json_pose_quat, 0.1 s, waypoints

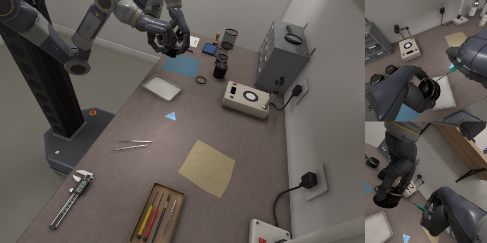R 494 9 221, 46 -3 -89, 85 31 43, 0, tips 17 36 107, 19 54 108, 7 46 63, -10 43 56, -22 42 51. L 476 109 187, -23 -35 -91, -97 1 24, 55, tips 16 -14 125, 24 -83 125, 6 -84 125, -10 -43 55, -22 -42 51. Camera 685 -605 596, -8 65 -75, 94 30 16
{"right": {"position": [0.494, 0.009, 0.221], "rotation": [0.197, 0.574, 0.784, 0.128], "gripper": 0.000, "thumb": [0.017, 0.036, 0.107], "index": [0.019, 0.054, 0.108], "middle": [0.007, 0.046, 0.063], "ring": [-0.010, 0.043, 0.056], "little": [-0.022, 0.042, 0.051]}, "left": {"position": [0.476, 0.109, 0.187], "rotation": [0.211, 0.703, -0.677, 0.040], "gripper": 0.055, "thumb": [0.016, -0.014, 0.125], "index": [0.024, -0.083, 0.125], "middle": [0.006, -0.084, 0.125], "ring": [-0.010, -0.043, 0.055], "little": [-0.022, -0.042, 0.051]}}

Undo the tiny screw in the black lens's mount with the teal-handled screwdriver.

{"right": {"rotation": [0.199, 0.574, 0.784, 0.129], "gripper": 0.001, "thumb": [0.019, 0.042, 0.104], "index": [0.020, 0.048, 0.104]}, "left": {"position": [0.475, 0.108, 0.187], "rotation": [0.211, 0.702, -0.679, 0.040], "gripper": 0.040, "thumb": [0.019, -0.055, 0.112], "index": [0.022, -0.062, 0.121], "middle": [0.006, -0.062, 0.119], "ring": [-0.010, -0.044, 0.055], "little": [-0.021, -0.042, 0.051]}}
